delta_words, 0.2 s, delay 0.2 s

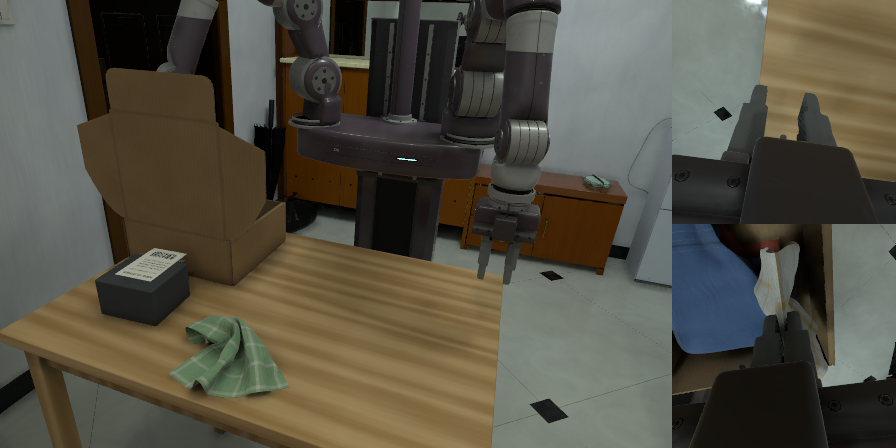R -351 343 1002, -6 100 3, -93 -7 35, 7. L 283 374 666, 0 100 0, -93 0 36, 30. Base. Camera 510, 2 41 91, 100 -4 0

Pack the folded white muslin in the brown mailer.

R right 20 down 27 near 8 tipaway 2 tipleft 4 close 1 L right 0 tipaway 0 B500500500
